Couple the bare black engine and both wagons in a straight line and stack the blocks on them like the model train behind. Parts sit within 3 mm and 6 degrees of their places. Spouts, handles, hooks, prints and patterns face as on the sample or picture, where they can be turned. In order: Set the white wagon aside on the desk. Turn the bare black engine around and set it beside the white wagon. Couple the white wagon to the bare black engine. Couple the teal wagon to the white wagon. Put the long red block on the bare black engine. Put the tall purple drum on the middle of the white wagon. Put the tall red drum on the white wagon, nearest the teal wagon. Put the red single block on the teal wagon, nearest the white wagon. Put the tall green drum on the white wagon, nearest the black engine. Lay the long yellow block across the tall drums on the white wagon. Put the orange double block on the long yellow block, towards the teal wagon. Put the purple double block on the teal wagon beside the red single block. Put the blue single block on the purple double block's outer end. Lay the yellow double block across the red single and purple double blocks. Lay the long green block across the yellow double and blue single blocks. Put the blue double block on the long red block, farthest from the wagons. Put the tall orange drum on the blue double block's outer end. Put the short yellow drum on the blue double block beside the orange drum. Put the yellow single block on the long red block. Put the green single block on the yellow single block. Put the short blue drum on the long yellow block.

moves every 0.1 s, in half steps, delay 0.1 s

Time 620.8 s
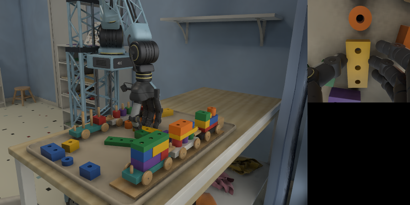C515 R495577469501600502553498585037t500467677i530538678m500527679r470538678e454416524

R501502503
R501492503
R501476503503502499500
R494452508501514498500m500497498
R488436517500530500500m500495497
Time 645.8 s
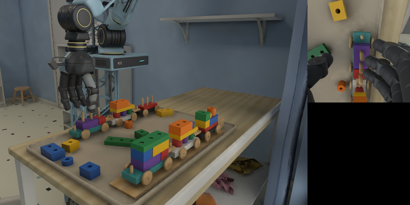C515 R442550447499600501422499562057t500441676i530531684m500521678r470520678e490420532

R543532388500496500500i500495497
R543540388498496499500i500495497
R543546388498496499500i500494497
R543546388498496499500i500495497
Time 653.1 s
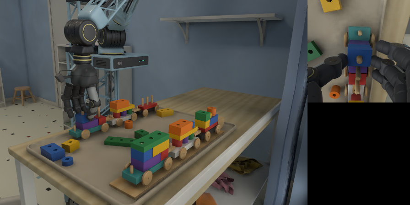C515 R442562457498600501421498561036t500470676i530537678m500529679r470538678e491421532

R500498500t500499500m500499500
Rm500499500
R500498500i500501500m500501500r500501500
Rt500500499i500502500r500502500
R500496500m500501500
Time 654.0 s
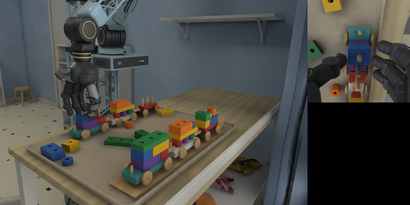C515 R443556458498600501420498560050t500462676i530542678m500536679r470543678e491417536

R552434541500458500500t500498500i500499500m500502499r500499500
R571458556500432500500i500498500r500498500
R584484568502414501500i500497500r500497500
R585500571502408501500i500497500r500497500
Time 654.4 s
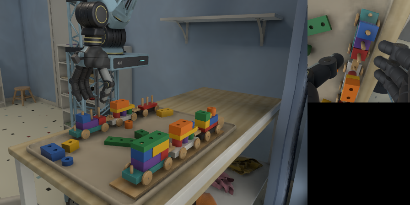C515 R454546467498600500404498529055t500460676i530542678m500538678r470542678e492404551

R587512570502408501500i500497500r500497500
R585514569503408499500r500497500
R585514569503408499500i500498500
R585516569501408498500
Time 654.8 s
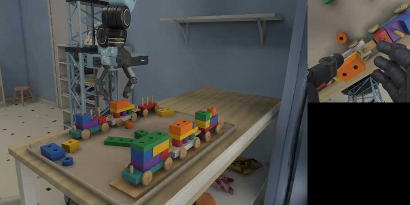C515 R472548482498600499407497463055t500460676i530539678m500538678r470539678e489395561

R587516570501408498500
R586516571501408498500
R585514571503408499500
R585516569503408499500
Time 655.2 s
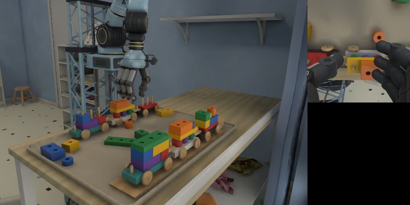C515 R490552496499600498450498413055t500460676i530538678m500538678r470538678e487390568

R585516569503406499500
R585518569501408498500
R584522568501408498500
R583532565502412501500
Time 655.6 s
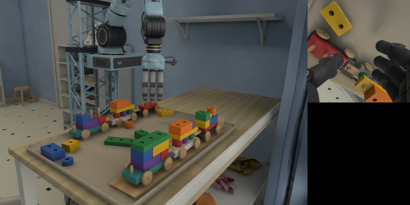C515 R507555511500600498515498401055t500460676i530538678m500538678r470538678e487389571

R573550557502430501500
R558564546501454498500
R532560527501478498500
R513542510
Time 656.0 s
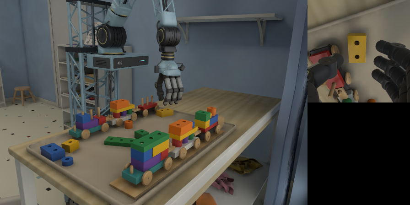C515 R521566522500600499557499418055t500460676i530538678m500538678r470538678e495395567

R503520503
R500506500
R498500499
hold
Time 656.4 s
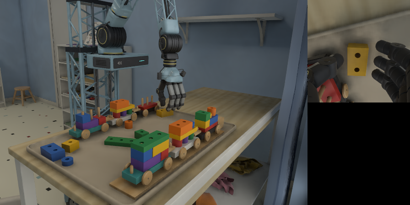C515 R522570523500600499558499418055t500460676i530538678m500538678r470538678e496396565

hold
hold
R500512500
R500524500
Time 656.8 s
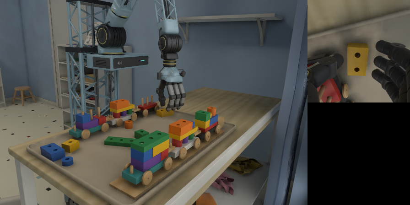C515 R522571523500600499558499418055t500460676i530538678m500538678r470538678e496397564

R501532498
R501526498
R499516502
R500506500
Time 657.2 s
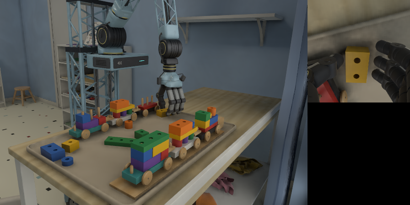C515 R522576522500600499558499418055t500460676i530538678m500538678r470538678e498400561

hold
hold
hold
Rt500509500m500488500
Rm500489500
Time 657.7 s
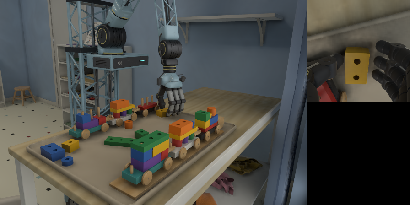C515 R522577522500600499558499418054t500461676i530538678m500538678r470538678e498401561

Rm500489500
Rt500505500m500494500
Rt500506500m500491500
Rt500508500m500488499
Rt500510499m500487498
Rt500511498m500484496
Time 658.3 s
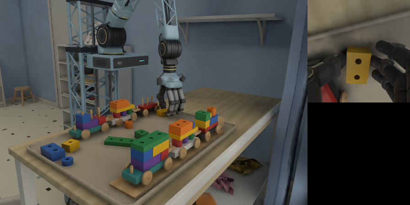C515 R522576522500600499558499418037t500468677i530538678m500528680r470538678e498400561

Rt500512497m500483495
Rt500513495
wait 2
R500488500
R498470499
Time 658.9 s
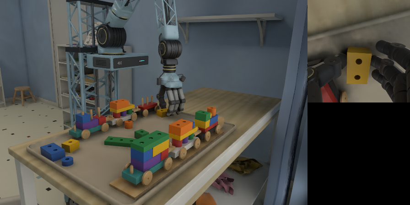C515 R522576522500600499558499418036t500469676i530538678m500529680r470538678e498400561

R495440496
R486416492
R469404477500496500500
R447406461502492501500
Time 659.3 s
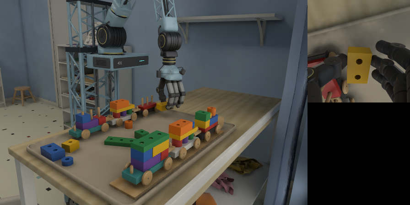C515 R520563521501600499558499418036t500469676i530538678m500529680r470538678e489390570

R425430442502488501500
R408454431502488501500
R399478427502488501500
R398490424500488500500
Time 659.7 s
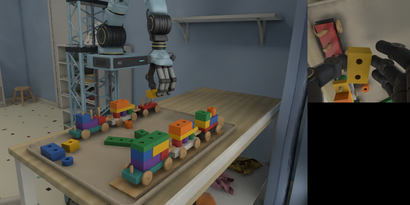C515 R504550509501600500564499423036t500469676i530538678m500529680r470538678e475386568

R397496426499488502500
R396496423499488502500
R396494423499488502500
R396494423500488500500e458514462
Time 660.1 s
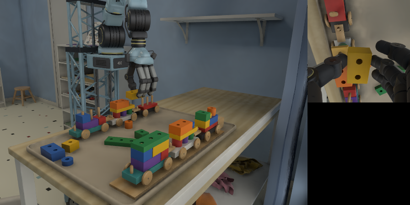C515 R483548493501600500571499429036t500469676i530538678m500529680r470538678e464387560

R397496426500486500500
R399498427499488502500
R407502432499490502500
R421508441499494502500
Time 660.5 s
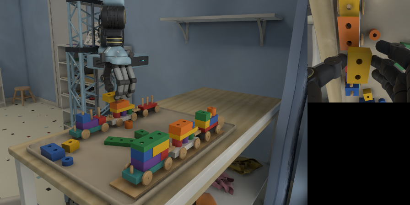C515 R461548477500600500577500436036t500469676i530538678m500529680r470538678e455391551

R445512460
R469514477
R489510491
hold
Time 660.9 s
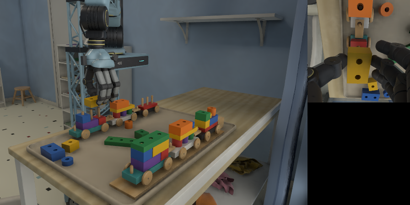C515 R451550470500600500578500438036t500469676i530538678m500529680r470538678e452395546

hold
hold
R501502503496498498500
R501504503495496498500
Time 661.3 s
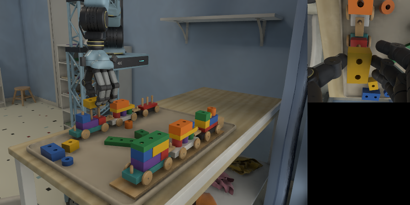C515 R451551469500600500578500438036t500469676i530538678m500529680r470538678e452394546

R499504502495496498500
R500502500496496498500
R500502500
R500502500
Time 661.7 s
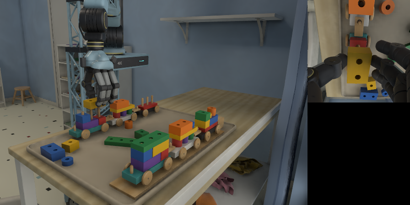C515 R451551470502600496580497440036t500469676i530538678m500529680r470538678e450394546

R501508503
R500518500
R500532500
R498542499
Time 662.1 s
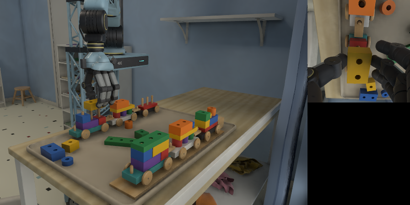C515 R452554470502600496580497440036t500469676i530538678m500529680r470538678e450396544

R500540500498500499500
R500534500
R500518500
hold
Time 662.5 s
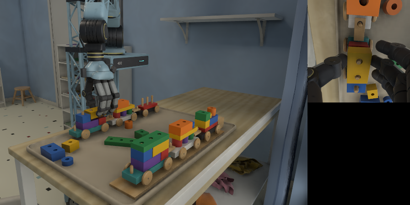C515 R451562469502600496580496440036t500469676i530538678m500529680r470538678e450399540

hold
hold
Rt500500501m500496498
R500498500t500500501m500499500
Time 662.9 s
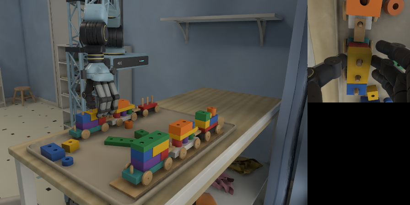C515 R451562470502600496580496440036t500469676i530538678m500529680r470538678e450399540

Rt500500499m500499500
R500498500t500501499i500501500m500500501r500501500
Rt500500499i500502500m500500499r500502500
R500498500t500499500m500501500
